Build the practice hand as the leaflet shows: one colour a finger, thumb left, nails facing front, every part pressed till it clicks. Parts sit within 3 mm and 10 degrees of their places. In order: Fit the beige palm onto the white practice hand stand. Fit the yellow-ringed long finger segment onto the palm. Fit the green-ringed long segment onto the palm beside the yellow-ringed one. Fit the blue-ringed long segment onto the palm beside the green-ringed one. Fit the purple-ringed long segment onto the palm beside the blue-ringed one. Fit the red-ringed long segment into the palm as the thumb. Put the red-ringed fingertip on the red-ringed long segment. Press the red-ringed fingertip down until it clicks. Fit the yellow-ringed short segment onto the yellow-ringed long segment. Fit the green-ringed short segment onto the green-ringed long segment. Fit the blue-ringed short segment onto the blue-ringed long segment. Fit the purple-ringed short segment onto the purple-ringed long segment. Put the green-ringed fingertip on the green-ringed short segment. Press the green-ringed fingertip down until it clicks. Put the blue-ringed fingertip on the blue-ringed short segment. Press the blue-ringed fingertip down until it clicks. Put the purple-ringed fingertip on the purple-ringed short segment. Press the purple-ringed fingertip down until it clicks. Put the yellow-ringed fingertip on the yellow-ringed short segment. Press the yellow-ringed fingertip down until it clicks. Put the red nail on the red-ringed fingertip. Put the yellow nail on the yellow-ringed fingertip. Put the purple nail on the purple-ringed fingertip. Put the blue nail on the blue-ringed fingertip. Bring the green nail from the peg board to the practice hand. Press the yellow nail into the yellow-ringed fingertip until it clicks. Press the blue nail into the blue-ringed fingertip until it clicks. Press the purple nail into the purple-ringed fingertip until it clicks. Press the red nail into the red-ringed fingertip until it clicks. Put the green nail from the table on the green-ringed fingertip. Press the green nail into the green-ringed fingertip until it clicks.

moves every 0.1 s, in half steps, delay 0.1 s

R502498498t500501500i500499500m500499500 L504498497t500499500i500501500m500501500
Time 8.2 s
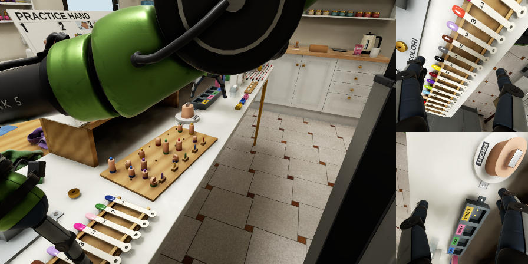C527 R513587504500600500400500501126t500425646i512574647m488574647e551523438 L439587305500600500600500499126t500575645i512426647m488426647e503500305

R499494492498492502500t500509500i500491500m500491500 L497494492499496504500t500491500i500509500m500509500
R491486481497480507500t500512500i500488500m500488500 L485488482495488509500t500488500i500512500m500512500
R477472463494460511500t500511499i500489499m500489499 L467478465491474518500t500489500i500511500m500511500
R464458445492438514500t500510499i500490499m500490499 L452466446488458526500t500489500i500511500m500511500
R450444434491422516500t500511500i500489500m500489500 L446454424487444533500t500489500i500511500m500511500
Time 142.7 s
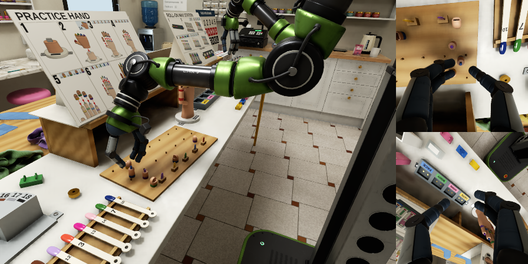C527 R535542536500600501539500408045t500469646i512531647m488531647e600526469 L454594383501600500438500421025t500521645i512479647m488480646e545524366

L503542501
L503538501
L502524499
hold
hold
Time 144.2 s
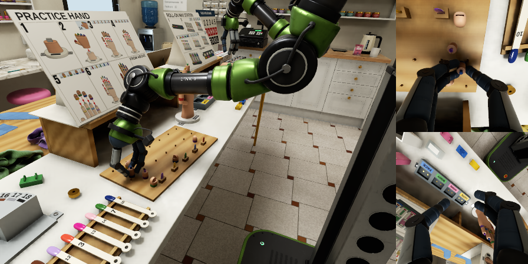C527 R535542536500600501539500408045t500469646i512531647m488531647e600526469 L454602383500600500444500417010t500515646i512487647m488490647e542524367

Lm500505500
Lt500497499i500501500m500502499
Lt500493497i500505498m500504497
Lt500491497i500506498m500505497
Lt500491496i500507497m500506497
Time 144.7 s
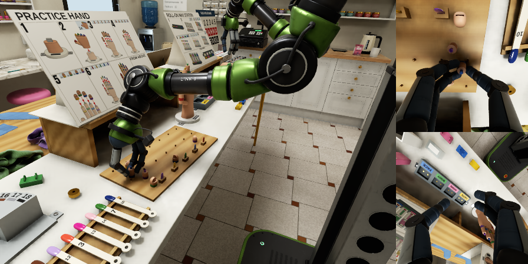C527 R535542536500600501539500408045t500469646i512531647m488531647e600526469 L454602383500600500444500417006t500514645i512488646m488493646e542524367

Lt500490496i500509497m500507497
Lt500490496i500510496m500508497
Lm500507497
Li500511496m500504499
Li500512495m500502499
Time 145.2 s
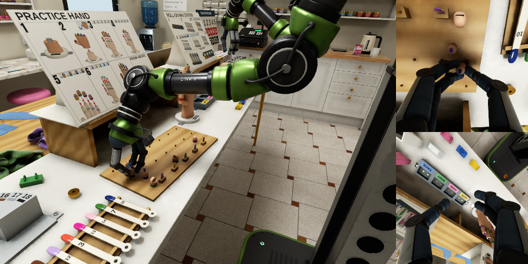C527 R535542536500600501539500408045t500469646i512531647m488531647e600526469 L454602383500600500444500417002t500512644i512487646m488498644e542524367

hold
hold
L503500501
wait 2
Lm500501500
hold
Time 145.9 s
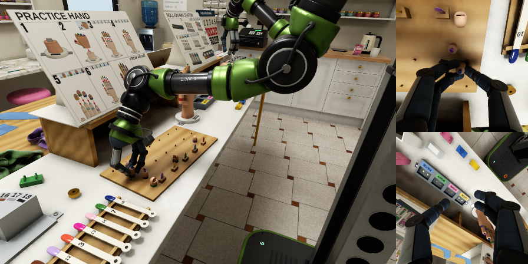C527 R535542536500600501539500408045t500469646i512531647m488531647e600526469 L454602383500600500444500417002t500512644i512487646m488497644e542524367

hold
L502484499
L503468501
L503442505
L507424514500504500500
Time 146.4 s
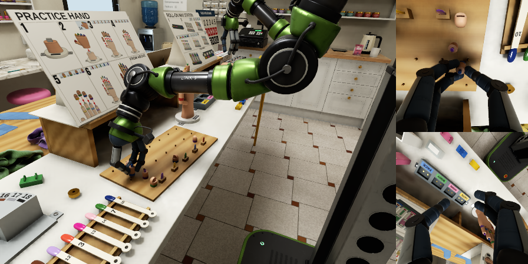C527 R535542536500600501539500408045t500469646i512531647m488531647e600526469 L454600383500600500444500417002t500512644i512487646m488497645e543524367

L517418544499514498500i500513495m500501500
L528420578499522498500t500489496i500515494m500502500
L536426601498530497500t500488495i500516493m500503499
L539430609499532496500t500486494i500517492m500505498
L538432612499532496500i500518492
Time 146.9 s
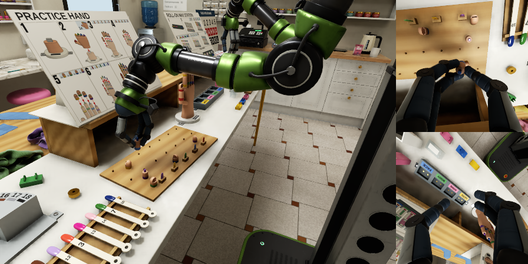C527 R535542536500600501539500408045t500469646i512531647m488531647e600526469 L459582397501600499433500426002t500511644i512487646m488497645e547524370

L538434612501532497500
L538434612501532497500
L540434610501532494500
L540432610501532494500
L538432612501534494500t500489495i500517492m500502499
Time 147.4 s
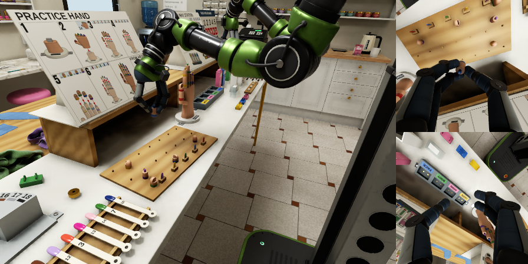C527 R535542536500600501539500408045t500469646i512531647m488531647e600526469 L467567422503600498417501445002t500511644i512487646m488498645e545523378

L538434612501534497500t500491496i500515493m500501499
L540434610501534497500t500491497m500501500
L540434610502532496500i500515494m500501500
L540434610501532494500
L538434612501532494500
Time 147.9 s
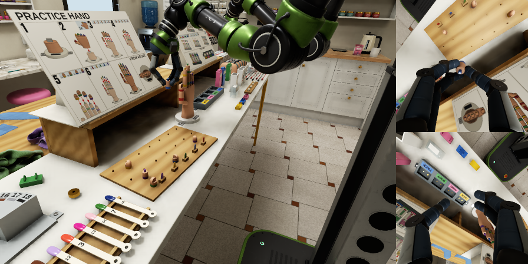C527 R535542536500600501539500408045t500469646i512531647m488531647e600526469 L476553447505600497406504467002t500512644i512487646m488497645e542518391

L539438613502532496500
L541450617502528496500
L544464620502524496500
L543480623501520497500
L544492620502518499500t500490496i500516493
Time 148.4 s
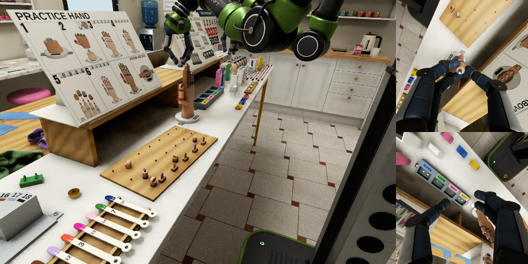C527 R535542536500600501539500408045t500469646i512531647m488531647e600526469 L484543470507600496401507487002t500511645i512487646m488497645e540510404

L537504603502514499500t500488495i500517492m500502499
L529514579503510498500t500487493i500518491m500504498
L518528546t500486493i500519491
L509540518
L503540501t500489495i500518492m500502499
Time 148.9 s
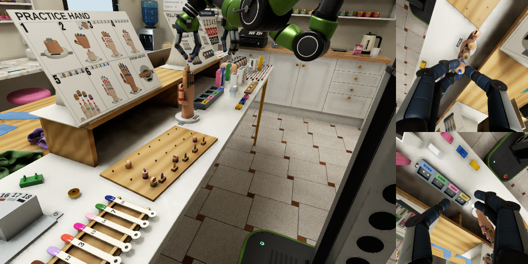C527 R535543536500600500539500408045t500469646i512531647m488531647e600526469 L491545492509600495400508497002t500511644i512487646m488497645e540500417

L501534494t500492497i500516493m500499501
L499520496
hold
Li500515493
hold
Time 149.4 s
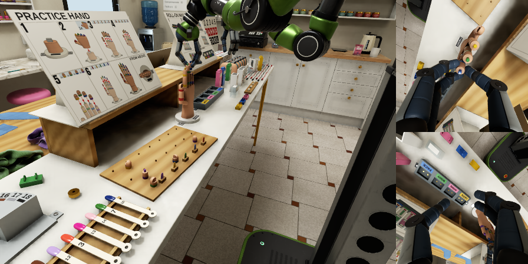C527 R535542536500600500539500408045t500469646i512531647m488531647e600526469 L491551492509600496400508497002t500512644i512488646m488497646e541501417

hold
L502498496
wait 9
L499498496501500502500
L499500496506500501500
L499502496508500502500
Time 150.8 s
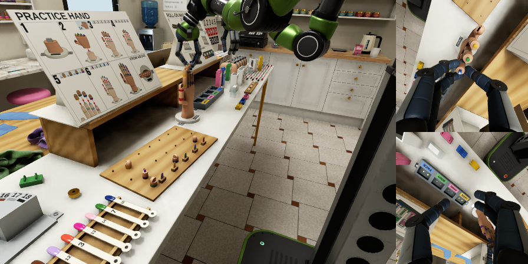C527 R535542536500600500539500408045t500469646i512531647m488531647e600526469 L491551492508600496400508497002t500512644i512488646m488497646e541501417

L501502494
L501504494506500501500
L499506496
L501510497
L501512497
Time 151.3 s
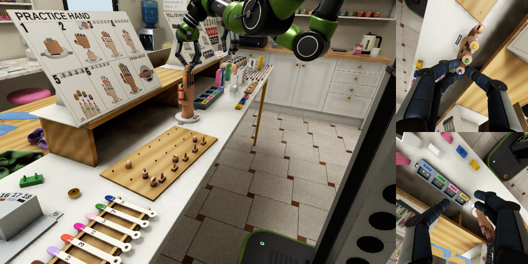C527 R535542536500600500539500408045t500469646i512531647m488531647e600526469 L491552492507600501400507498002t500512644i512488646m488497646e541503414

L502512496
L502510496
L501510494
L501510494
L501512494t500489496i500517492m500501500
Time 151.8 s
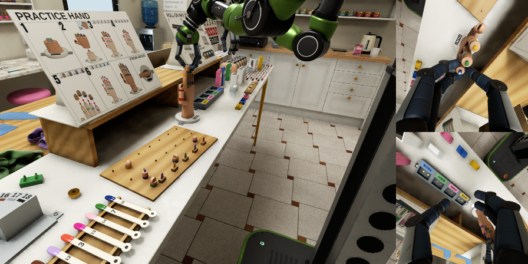C527 R535542536500600500539500408045t500469646i512531647m488531647e600526469 L491554492507600501400507498002t500512644i512488646m488497645e542504414

L501516494t500488494i500518491m500502499
L501516494t500486494i500519491m500503499
hold
Li500518492
L503514493
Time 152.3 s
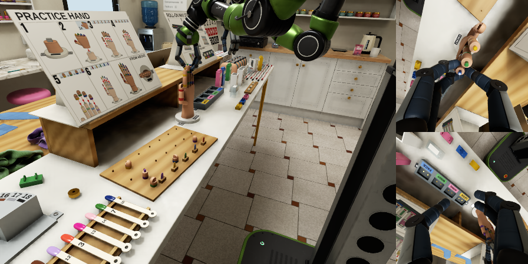C527 R535542536500600501539500408045t500469646i512531647m488531647e600526469 L491555492507600501400507498001t500511644i512488645m488497645e541503414

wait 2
L501506494i500520491
L501500494t500491496i500515494m500502499
L502496496t500497499i500505498m500501500
L502494496t500501500i500499500m500499500
Lt500502500i500498500m500498500
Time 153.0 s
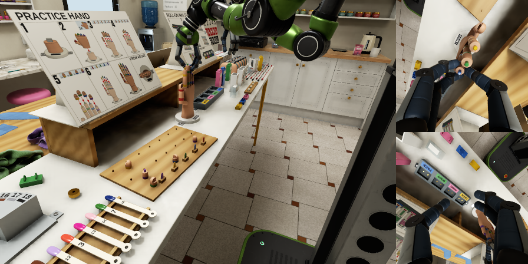C527 R535543536500600500539500408045t500469646i512531647m488531647e600526469 L491555492507600501400507498003t500511644i512486646m488497646e542504414

L502492496t500503500i500497500m500496500
L502478496t500504500i500497500m500495500
L501462494t500508501i500492500m500483501
L499446488t500506501i500494500m500481500
L497444478500498500500t500504501i500498500m500485500
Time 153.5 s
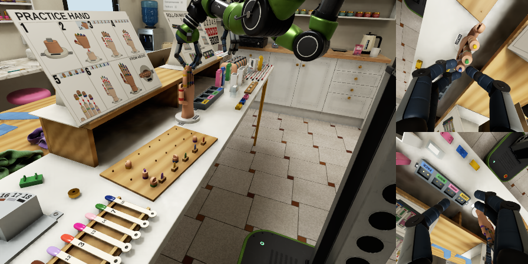C527 R535542536500600500539500408045t500469646i512531647m488531647e600526469 L491550492507600501400507498019t500518645i512480646m488486646e541504414

L489462447500496500500t500502501i500501501m500495501
L480486415500494500500m500501501
L474506388500492500500t500501500
L473516376498490501500m500503500
L473526372498488501500
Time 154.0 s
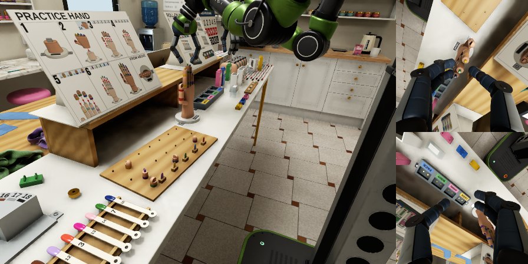C527 R535543536500600500539500408045t500469646i512531647m488531647e600526469 L488545480507600501400507495026t500521646i512479647m488478647e542509406

L472534375497484502500
L473542379497482502500
L473550383497480502500
L474554385498480501500
L474556385498480501500
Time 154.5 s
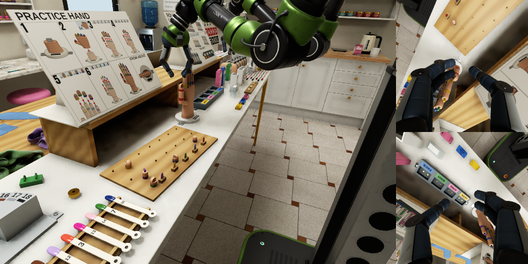C527 R535542536500600500539500408045t500469646i512531647m488531647e600526469 L481554451506600501402506481025t500522645i512479647m488480647e546521385

L473556383498480504500
L473556383498480504500
L475556382498480504500
L476556384499480503500
L474556385499480503500
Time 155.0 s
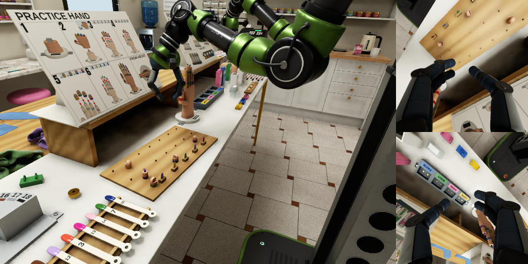C527 R535542536500600500539500408045t500469646i512531647m488531647e600526469 L475566428504600500405504468025t500522645i512479647m488480647e551525374

L474554385498480504500
L474554385498478504500
L474556385498478504500
L474556385499480503500
L475556387499480503500
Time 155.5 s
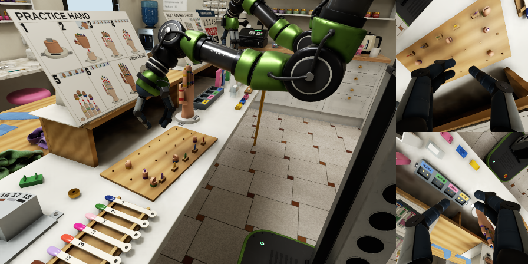C527 R535542536500600500539500408045t500469646i512531647m488531647e600526469 L468579400502600500413502452025t500522645i512479647m488480647e557527363

L479554399499482503500
L482554416498484504500
L490548445
L496542472
L500526493
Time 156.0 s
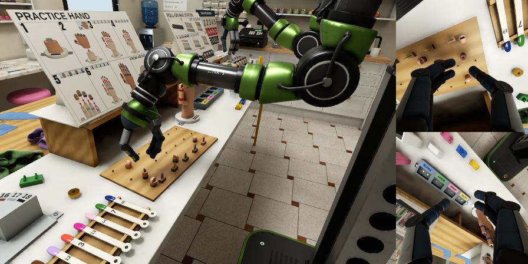C527 R535542536500600501539500408045t500469646i512531647m488531647e600526469 L464591381501600500419501442025t500522645i512479647m488480647e558527361

L502512499
hold
L502498499500500500500
hold
hold
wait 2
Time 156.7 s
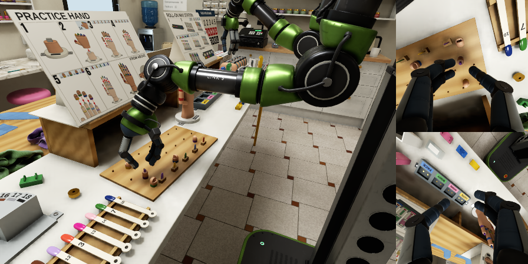C527 R535542536500600501539500408045t500469646i512531647m488531647e600526469 L464594381500600500419500442025t500522645i512479647m488480647e558527361

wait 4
L503512501
L502526503
L502538503
L504540502
L503538501
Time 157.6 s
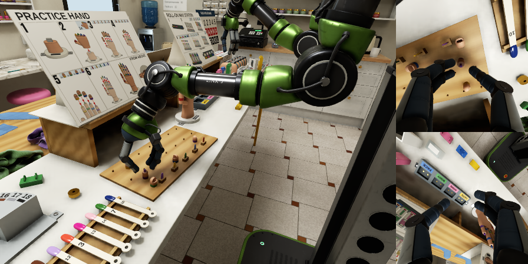C527 R535542536500600501539500408045t500469646i512531647m488531647e600526469 L464599382501600500419500442025t500522645i512479647m488480647e557527361

L504532499
L502518499
hold
hold
L502500499t500496500i500505500m500504500
Li500506500m500505500
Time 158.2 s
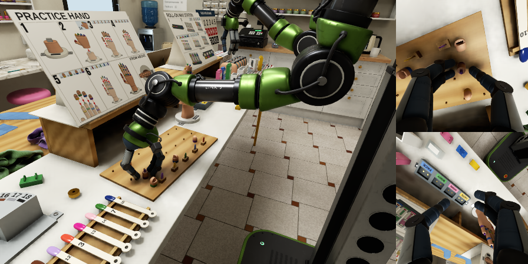C527 R535542536500600501539500408045t500469646i512531647m488531647e600526469 L464603382500600500419500442025t500522645i512479647m488480647e556527362

Lt500495500i500506500m500505500
Lt500495500i500506500m500505500
Lt500495500i500506500m500505500
Lt500495500i500506500m500505500
Lt500501500i500501499m500505500
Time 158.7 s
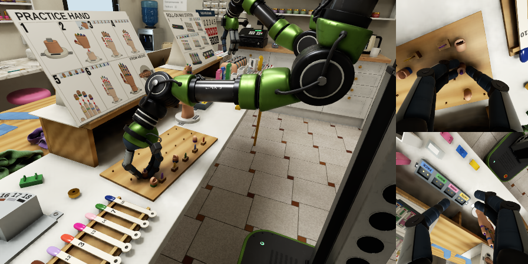C527 R535542536500600501539500408045t500469646i512531647m488531647e600526469 L464604382500600500419500442010t500515646i512488647m488488647e556527362

Lt500501500m500505500
Lm500505500
Lt500496499i500503499m500502499
Lt500489496i500509497m500506497
Lt500484493i500513495m500509495
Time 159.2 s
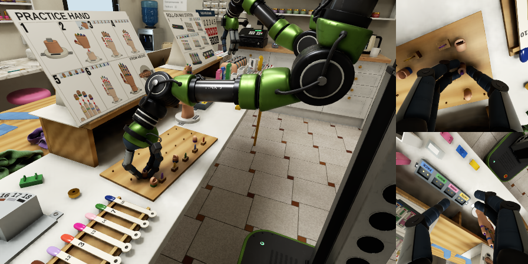C527 R535542536500600501539500408045t500469646i512531647m488531647e600526469 L464604382500600500419500442007t500515646i512488647m488493647e556527362

Lt500487494i500511495m500508496
Lt500489495i500512495m500506497
Lt500490496
Li500513495
hold
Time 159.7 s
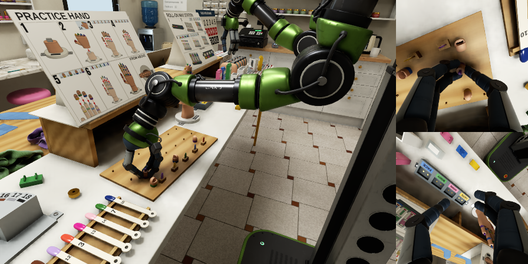C527 R535542536500600501539500408045t500469646i512531647m488531647e600526469 L464604382500600500419500442003t500512644i512488647m488495645e556527362

hold
L502484499
L502468499
L503442505
L506426516500502500500
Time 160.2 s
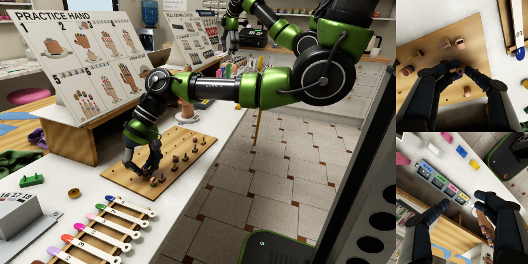C527 R535542536500600501539500408045t500469646i512531647m488531647e600526469 L464600382500600500419500442003t500512644i512488647m488495645e557527361

L514418546500508500500
L521420579500514500500t500488495i500514494m500507497
L527426602501520497500t500486494i500516494m500508497
L528430611501520497500t500485493i500517493m500509496
L530432614502520496500
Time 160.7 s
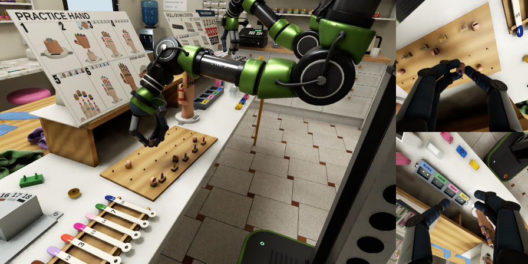C527 R535542536500600501539501408045t500469646i512531647m488531647e600526469 L468584396501600500414500449003t500512644i512489647m488495645e558527362

L530432614502520496500
L530430614502522496500i500517492
L531432612501522497500
L529432613501520497500
L531432612502520496500t500487494i500516493m500507497
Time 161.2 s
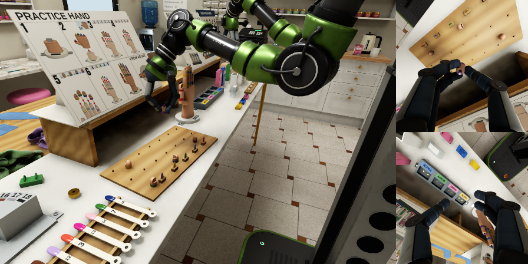C527 R535542536500600501539500408045t500469646i512531647m488531647e600526469 L475567424502600500406502465003t500512644i512489647m488495645e552525372

L529432613502520496500t500488495i500514494m500506498
L531432612502520496500t500490496i500513494m500504498
L530432614502520496500
L532432613503520498500
L532436613503520498500
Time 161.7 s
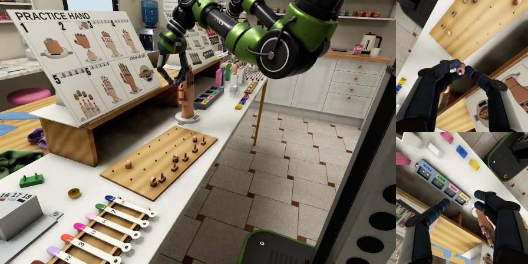C527 R535542536500600501539500408045t500469646i512531647m488531647e600526469 L480554447505600500403504478003t500512645i512489647m488495645e547522384

L530440614503520498500
L531452619501518497500
L532466625501516497500
L534482627502512499500
L535494625503510498500t500488495i500515494m500506498
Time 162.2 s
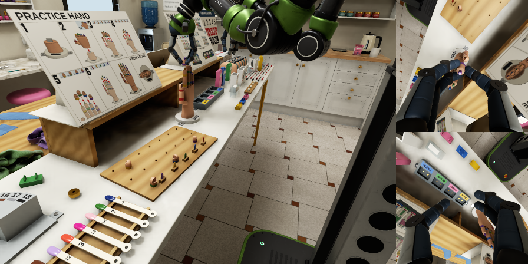C527 R535542536500600501539500408045t500469646i512531647m488531647e600526469 L487543474506600500401506492003t500512644i512489647m488495645e543513401

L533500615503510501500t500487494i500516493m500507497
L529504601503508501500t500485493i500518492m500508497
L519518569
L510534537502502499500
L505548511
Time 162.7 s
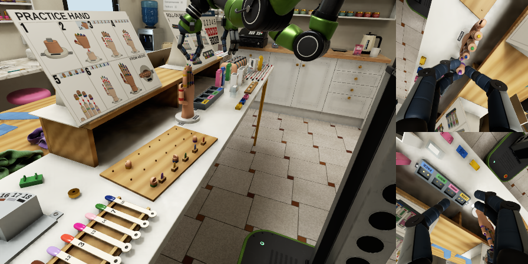C527 R535543536500600500539500408045t500469646i512531647m488531647e600526469 L493546497507600500400507498003t500512644i512489647m488495645e542500419

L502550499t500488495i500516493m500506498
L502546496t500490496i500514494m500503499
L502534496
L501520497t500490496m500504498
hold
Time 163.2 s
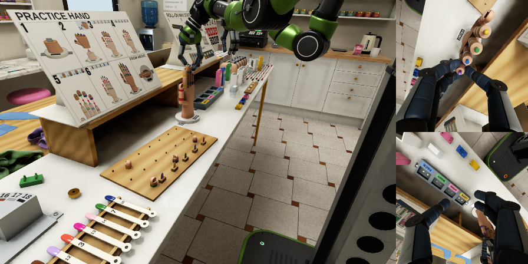C527 R535542536500600500539500408045t500469646i512531647m488531647e600526469 L493555498507600500400507498003t500512644i512489647m488495646e542500418

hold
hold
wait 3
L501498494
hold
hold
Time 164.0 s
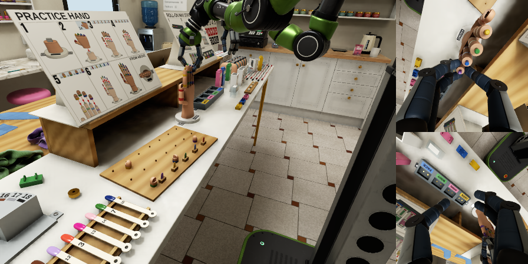C527 R535542536500600500539500408045t500469646i512531647m488531647e600526469 L493556497507600500400507498003t500512644i512489647m488495646e542500418

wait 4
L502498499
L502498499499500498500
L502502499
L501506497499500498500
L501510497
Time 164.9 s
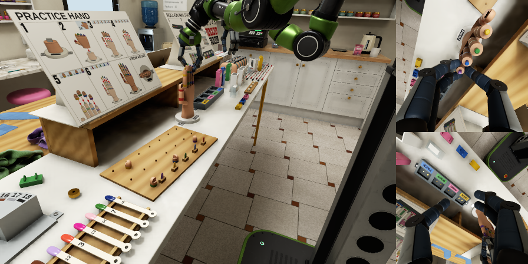C527 R535542536500600500539500408045t500469646i512531647m488531647e600526469 L493556498508600500400508498003t500512644i512489647m488495646e542500419

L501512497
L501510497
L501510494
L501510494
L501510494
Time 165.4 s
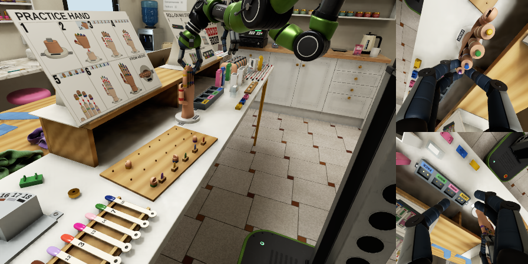C527 R535542536500600500539500408045t500469646i512531647m488531647e600526469 L493559497508600500400508498003t500512644i512489646m488495645e541499419

L500512493t500489495i500516492m500505498
L500516493t500487495i500517492m500506498
L502518492t500486494i500518491m500507497
hold
Li500517492
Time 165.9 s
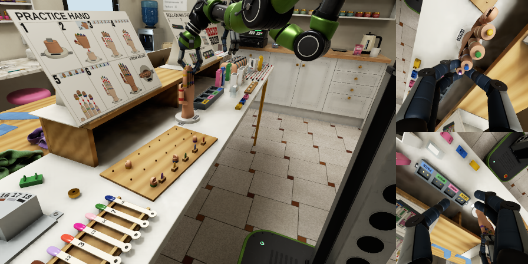C527 R535542536500600501539501408045t500469646i512531647m488531647e600526469 L493559497508600500400508498002t500511644i512490646m488495645e541499419

L500514493
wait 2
L501506494
L502500496t500490496i500513495m500505498
L501496497t500497499i500505499m500502500
L502494499t500501500i500499500m500499500
Lt500502500i500498500m500498500
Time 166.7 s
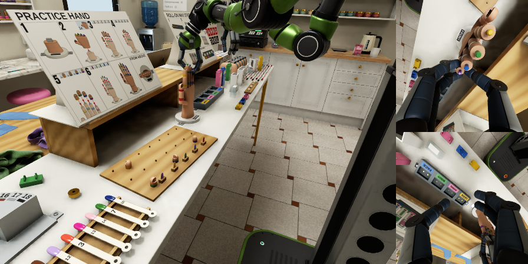C527 R535543536500600500539500408045t500469646i512531647m488531647e600526469 L493559497508600500400508498003t500512644i512488647m488494646e541499419

L503492498t500503499i500497499m500497499
L502478496t500504500i500497500m500496500
L502460496t500508501i500493500m500487501
L501440497t500506501m500487501
L500432493500498500500t500504501i500496500m500491501
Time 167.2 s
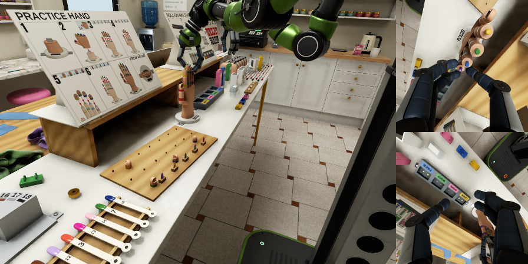C527 R535542536500600500539500408045t500469646i512531647m488531647e600526469 L493555498508600500400508498018t500519645i512482647m488486646e541500419

L497438473499486498500i500499500
L492456445498472501500
L487480412505452504500
L482498387516438509500
L482508375532428515500
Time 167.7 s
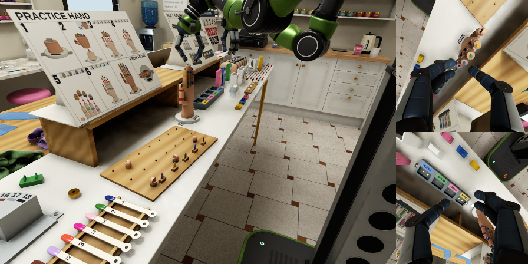C527 R535543536500600500539500408045t500469646i512531647m488531647e600526469 L491545488506600503403507479024t500521645i512480647m488480647e542506411

L483514372542422520500t500501500
L486520377545412518500
L486526385544402509500
L486530396542398498500
L487534408545398492500
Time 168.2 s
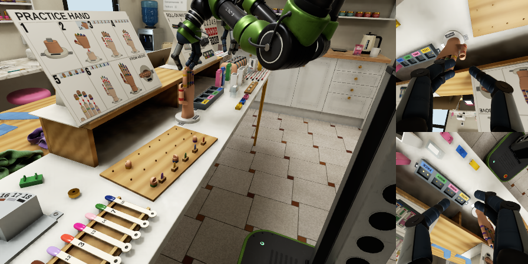C527 R535542536500600500539500408045t500469646i512531647m488531647e600526469 L487548465486595529428511431025t500522645i512480647m488480647e549520390

L488536417551402490500
L490536420555404490500
L491536417554404483500
L491536417550404474500
L489536418546404465500
